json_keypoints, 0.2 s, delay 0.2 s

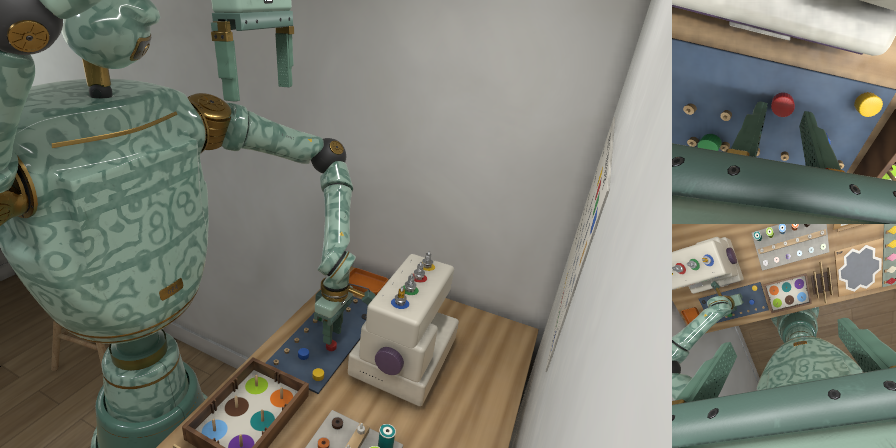R 382 11 712, 6 0 -100, 0 -100 0, 110. L 373 279 60, 0 -1 -100, 0 -100 1, 37. Base. Camera 801 -520 847, -42 78 -46, 87 50 4
{"right": {"points": [374.7, 10.8, 831.9, 382.0, 75.7, 712.1, 381.6, -54.3, 712.2]}, "left": {"points": [373.2, 280.5, 179.8, 373.2, 250.7, 60.1, 373.1, 307.7, 59.5]}, "base": [0.0, 0.0, 0.000]}

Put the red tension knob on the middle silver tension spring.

{"right": {"points": [374.4, 10.9, 832.1, 381.8, 75.8, 712.3, 381.3, -54.2, 712.4]}, "left": {"points": [371.7, 279.6, 170.6, 372.8, 250.3, 50.8, 372.1, 307.3, 50.4]}, "base": [0.2, -0.1, 0.000]}
